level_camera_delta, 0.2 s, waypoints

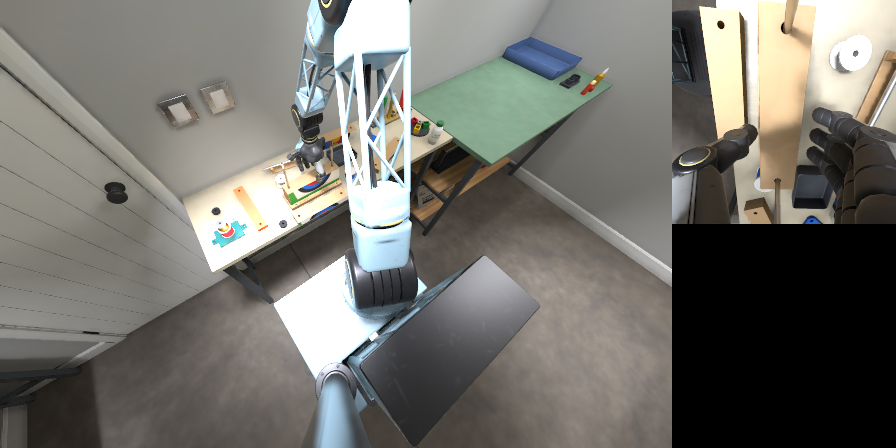R -101 740 688, -2 100 3, -57 -4 82, 70, tips 0 -48 176, 30 45 178, 0 46 178, -30 45 178. Base. Camera 864, 0 87 50, 100 0 0

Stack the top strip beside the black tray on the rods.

R502470536500502500499t500501500i500500500m500501500r500500500 B500500500
